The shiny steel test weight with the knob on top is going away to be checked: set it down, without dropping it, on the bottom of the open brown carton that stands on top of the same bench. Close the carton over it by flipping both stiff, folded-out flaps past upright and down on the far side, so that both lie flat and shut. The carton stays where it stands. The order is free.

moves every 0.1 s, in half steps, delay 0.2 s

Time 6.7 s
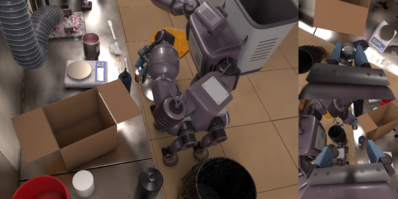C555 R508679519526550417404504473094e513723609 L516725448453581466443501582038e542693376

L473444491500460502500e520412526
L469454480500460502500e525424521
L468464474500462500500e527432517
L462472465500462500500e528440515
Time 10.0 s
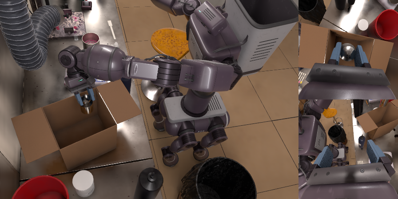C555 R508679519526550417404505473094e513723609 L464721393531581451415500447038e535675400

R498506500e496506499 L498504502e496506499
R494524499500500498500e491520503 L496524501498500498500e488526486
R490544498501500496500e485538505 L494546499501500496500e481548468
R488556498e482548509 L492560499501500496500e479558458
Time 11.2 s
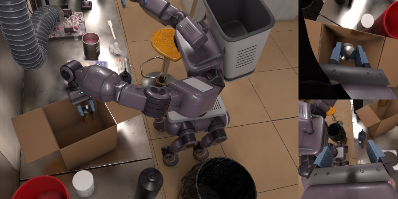C555 R506697518526550417404506473094e505740612 L463740392532581450415501447038e528696382

hold
hold
L496522499500496498500e495504503
L502534498500494500500e495502507
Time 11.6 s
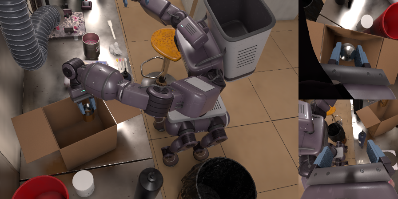C555 R507696519526550417404504473094e505739613 L464738393531581451415500447038e530694381

L499570496500490500500e489502514
L494596491500486500500e484506520
L494608489498484500500e477526514
L496600489500486500500e477542506
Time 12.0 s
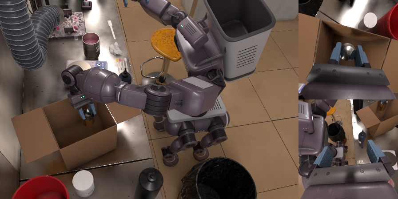C555 R508696519525550417404504473094e505739613 L463749392534581453418500442038e528695383

L500602490500486500500e475554502
L495606491500486500500e475558504
L495608491500486498500e475564506
L497602491500486500500e476564508
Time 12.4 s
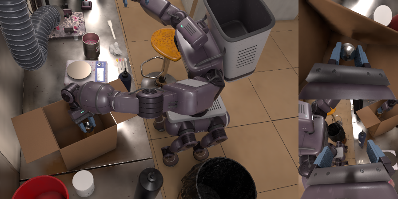C555 R508696519525550417404504473094e505739612 L463773389538581456425500434037e523703384

L499588494500488500500e482558509
L499574496500492500500e484552511
L496552497500494500500e488538508
L498532498e493524505
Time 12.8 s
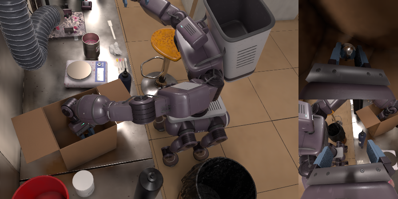C555 R508695519525550417404504473094e505739612 L462794387543581460432500427037e518717385

L500514500e495514503
L502510500e498508502
L500506502e497506504
Le497502504
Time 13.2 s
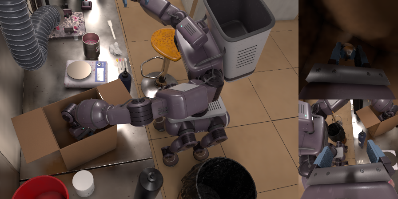C555 R508696519525550417404504473094e505739612 L462802387543581461433500426037e517724387

L500496502
hold
hold
L500502500
L500506500
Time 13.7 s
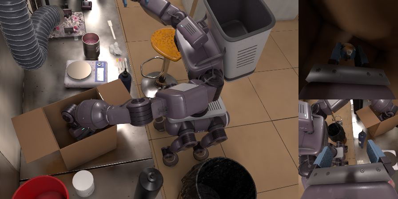C555 R508696519526550417404504473094e505739612 L462802387543581461433500426038e517724387

L500508500
hold
hold
hold
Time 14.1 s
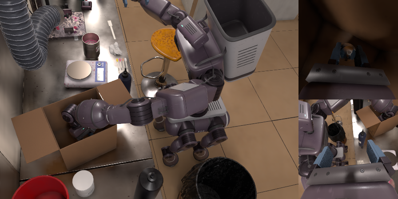C555 R508696519526550417404504473094e505739613 L462802387543581461433500426038e516724387

L502506500500498500540
L502502500500498500540
L502500500500500500540
L502500500500500500540
L500494498500500500540
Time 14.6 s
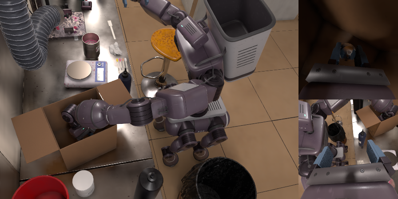C555 R508696519526550417404504473094e505739612 L462802387544581461434500425038e516724387

L500488500500500500531
L498474500500506502500
L496456499502514502500
L496426497504526503500
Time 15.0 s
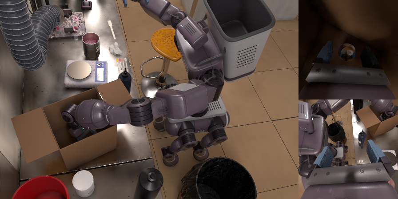C555 R508696519525550417404504473094e505739612 L462801387544581461433500426079e517723386

L496406497503534505500
L496398497503536505500
L496402497503538505500
L499408496503538505500
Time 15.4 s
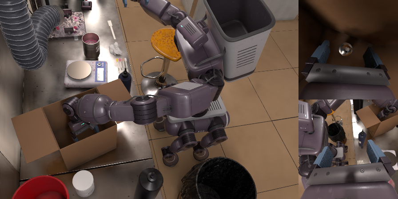C555 R508696519525550417404504473094e505739612 L461785386533583455420499440094e522709382

L500414498503538505500e538440480
L502422498501538504500
L502430498501538506500
L504440499501538506500
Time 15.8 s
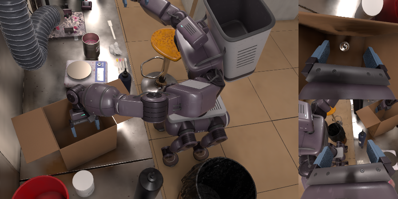C555 R508696519526550417404504473094e505739612 L461768386519585451408498461094e529700379

L504446499501538506500
L506452501501538506500
L506460501501538506500
L510468500501538506500
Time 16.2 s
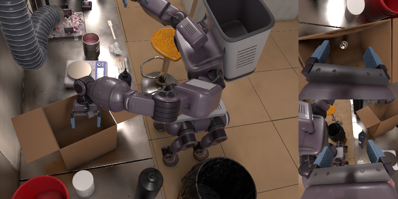C555 R508696519526550417404504473094e505739612 L461755385501586449401494489094e537692374

L512474500503538509500
L514480502503538509500e546490470
L514486502501538508500e546494470
L516494503501536508500e546500468
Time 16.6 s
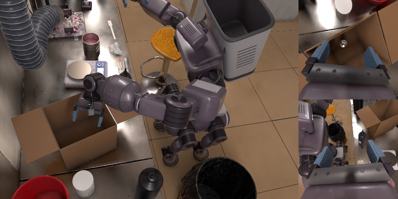C555 R508696519526550417404504473094e505739612 L463748386482586452402489517094e546689367

L516498503502536511500e547508466
L518500501505538509500e551510464
L522500502503538509500
L524502502503538509500
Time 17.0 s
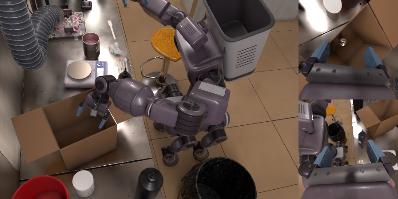C555 R508696519526550417404504473094e505739612 L466746386464584460411482542094e556689361

L524502500503538509500
L527502497503538509500
L531502497503538509500
L533504496503538509500
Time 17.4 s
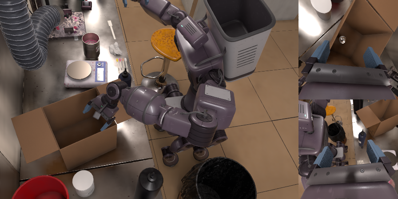C555 R508696519526550417404504473094e505739612 L471746387450583474427476564094e567692353

L536506494503536509500
L540508493503536509500
L544508492500538510500
L549510488500538510500
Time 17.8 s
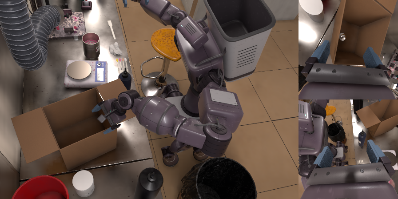C555 R508696519526550417404504473094e505739612 L478747386440579491449471581094e580698347

L553512485500538510500
L556512481500536512500
L560516480500536512500
L560520482500536512500e586544495
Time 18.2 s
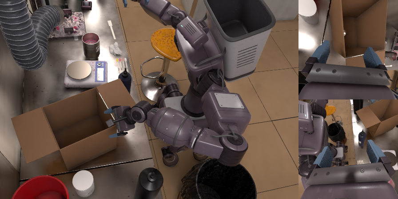C555 R508696519526550417404504473094e505739612 L488749384434574509476468591094e597705343

L557522486500538512500e577542501
L552526491502538514500e570540504
L550534493500536514500
L542542501500534514500
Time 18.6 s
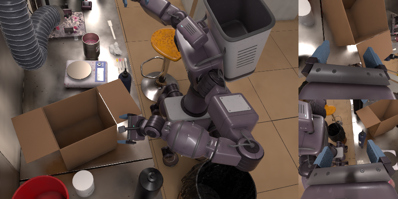C555 R508696519526550417404504473094e505739612 L501752380432568527503466594094e615713342

L531550509498532514500
L517558519497530516500e500504500
L508560526495528515500e482488497
L499552526496522511500e470482495
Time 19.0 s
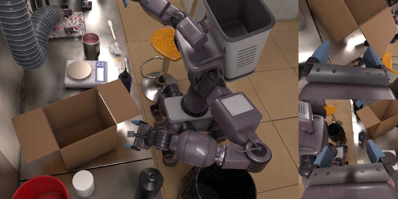C555 R508696519525550417404504473094e505739612 L510761380434561543529468590094e624719343

L496540524498516510500e468486494
L498522514
hold
hold
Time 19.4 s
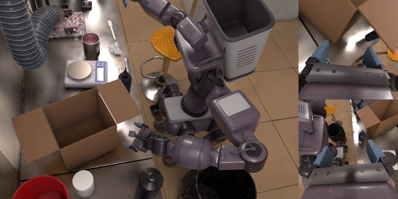C555 R508696519526550417404504473094e505739612 L510772386436556553546473584094e619717342

hold
L498502500
hold
L497506508500504502500
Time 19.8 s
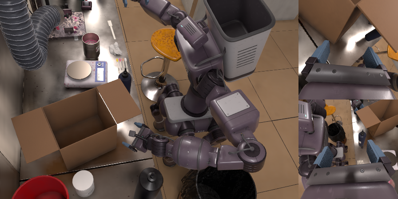C555 R508696519525550417404504473094e505739612 L510773386436555553547473584094e619716342

L492522523499508504500
L484518536499508504500
L478496543
L484464534502502500500e477482502
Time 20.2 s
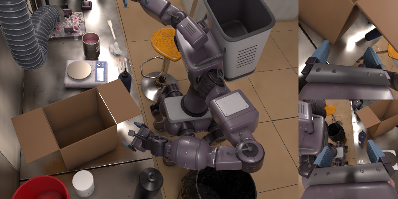C555 R508696519525550417404504473094e505739612 L509775389437554556551474582094e613715341

L497438516504504499500e513488506
L504422499507504497500
L499416492509506494500
L486414489509506494500
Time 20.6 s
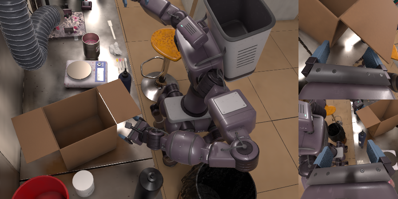C555 R508696519525550417404504473094e505739612 L506769395438553558552474581093e612712342

L476422486507504493500
L463430479503504492500
L450440473502504490500
L442452470500502490500
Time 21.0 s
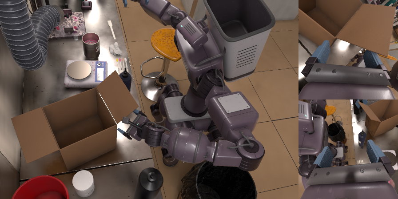C555 R508696519525550417404504473094e505739612 L504752392443553563554467577093e613712342

L437464465497500491500
L434478462496498489500
L430492461494496489500
L428508461490496488500
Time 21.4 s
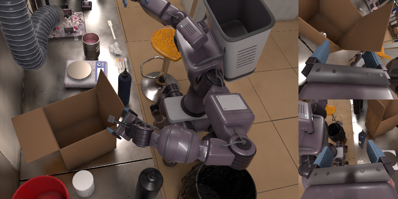C555 R508696519525550417404504473094e505739612 L493741386448557564553463577094e602708342

L430522461488494486500e422480515
L433534466487494483500
L442542472483492483500
L453552478484492485500
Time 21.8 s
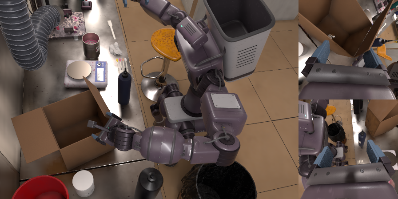C555 R508696519525550417404504473094e505739612 L476743376453567558546463581094e582703345

L467560482488494490500
L480558488493496493500
L489544492
L494526497
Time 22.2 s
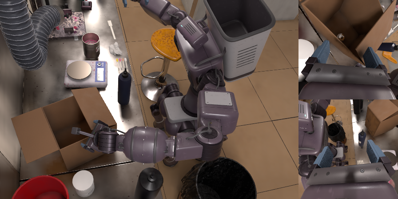C555 R508696519525550417404504473094e505739612 L468753372457576549540467586094e573703347

L498510498
L498506500
hold
hold
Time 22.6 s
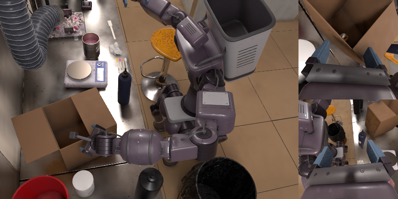C555 R508696519525550417404504473094e505739613 L466758371458577548538467586094e571705347

L500480500
L496454497500498500500e503480505
L481428491508498499500
L463428479514498498500
